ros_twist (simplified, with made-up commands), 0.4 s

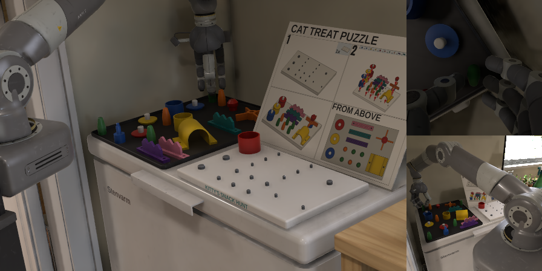R 804 -3 54, 0 0 -100, 85 52 0, 25, tips 0 -25 176, 30 24 178, 0 23 178, -30 24 178. Base. Camera -756 -1031 591, 77 53 -35, 54 -84 -9

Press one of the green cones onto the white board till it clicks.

twist: {linear: {x: -0.002, y: 0.000, z: -0.002}, angular: {x: 0.00, y: 0.00, z: 0.00}}
gripper: {position: 0.021}
thumb: {thumb_x: 0.000, thumb_y: 0.011, thumb_z: 0.001}
index: {index_x: 0.000, index_y: -0.010, index_z: 0.000}
middle: {middle_x: 0.000, middle_y: -0.008, middle_z: 0.000}
ring: {ring_x: 0.000, ring_y: -0.008, ring_z: 0.000}
cmd_vel: {linear: {x: 0.000, y: 0.000}, angular: {z: 0.000}}
